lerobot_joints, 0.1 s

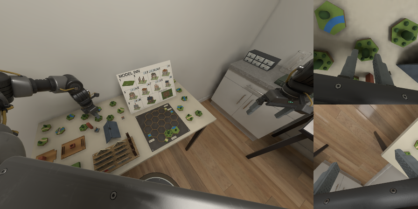R joints -41 133 32 111 -63 22 143, 470 -424 279, 0 0 -100, 0 100 0, 110. L joints 92 59 -124 90 -58 1 -85, 472 502 43, 0 0 -100, -44 -90 0, 30. Torso joints 776. Base. Head 9 50. Camera 126 12 667, 63 10 -77, 16 -99 0
{"right_j1.pos": -41.1, "right_j2.pos": 132.5, "right_j3.pos": 32.1, "right_j4.pos": 110.9, "right_j5.pos": -62.6, "right_j6.pos": 22.5, "right_j7.pos": 142.7, "right_grip.pos": 100, "left_j1.pos": 92.5, "left_j2.pos": 59.4, "left_j3.pos": -124.4, "left_j4.pos": 90.2, "left_j5.pos": -57.7, "left_j6.pos": 1.2, "left_j7.pos": -85.5, "left_grip.pos": 28, "t1.pos": 775.6, "forward.pos": 0.0, "left.pos": 0.0, "turn_left.pos": 0.0, "pan.pos": 8.9, "tilt.pos": 50.1}

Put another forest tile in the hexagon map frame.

{"right_j1.pos": -41.0, "right_j2.pos": 132.4, "right_j3.pos": 32.1, "right_j4.pos": 111.0, "right_j5.pos": -62.6, "right_j6.pos": 22.5, "right_j7.pos": 142.7, "right_grip.pos": 100, "left_j1.pos": 90.8, "left_j2.pos": 58.9, "left_j3.pos": -124.4, "left_j4.pos": 89.3, "left_j5.pos": -56.1, "left_j6.pos": 0.7, "left_j7.pos": -85.8, "left_grip.pos": 0, "t1.pos": 775.6, "forward.pos": 0.0, "left.pos": 0.0, "turn_left.pos": 0.0, "pan.pos": 8.8, "tilt.pos": 50.1}
